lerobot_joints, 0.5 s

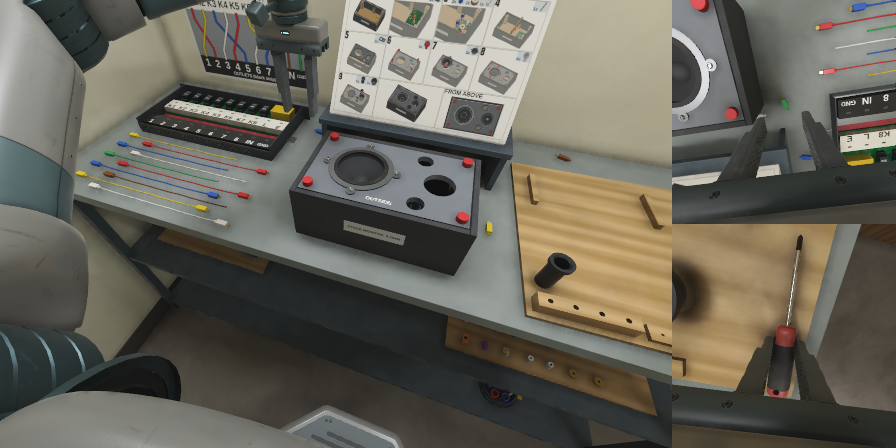R joints 108 71 -122 68 -79 79 -12, 563 -703 828, -1 0 -100, 10 -99 0, 31. L joints 106 42 -97 81 102 -95 -141, 683 312 983, 0 -2 -100, 0 100 -2, 50. Torso joints 601. Base. Camera 128 25 1322, 60 22 -77, 34 -94 0
{"right_j1.pos": 107.7, "right_j2.pos": 70.9, "right_j3.pos": -121.6, "right_j4.pos": 67.7, "right_j5.pos": -79.0, "right_j6.pos": 78.7, "right_j7.pos": -11.7, "right_grip.pos": 24, "left_j1.pos": 105.8, "left_j2.pos": 42.2, "left_j3.pos": -96.7, "left_j4.pos": 81.3, "left_j5.pos": 101.7, "left_j6.pos": -94.8, "left_j7.pos": -141.2, "left_grip.pos": 39, "t1.pos": 601.0, "forward.pos": 0.0, "left.pos": 0.0, "turn_left.pos": 0.0}

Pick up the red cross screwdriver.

{"right_j1.pos": 116.5, "right_j2.pos": 72.3, "right_j3.pos": -118.8, "right_j4.pos": 77.1, "right_j5.pos": -76.6, "right_j6.pos": 88.2, "right_j7.pos": 7.9, "right_grip.pos": 16, "left_j1.pos": 108.1, "left_j2.pos": 44.0, "left_j3.pos": -90.7, "left_j4.pos": 92.1, "left_j5.pos": 113.9, "left_j6.pos": -88.9, "left_j7.pos": -129.8, "left_grip.pos": 39, "t1.pos": 600.7, "forward.pos": -0.1, "left.pos": -0.2, "turn_left.pos": 0.0}
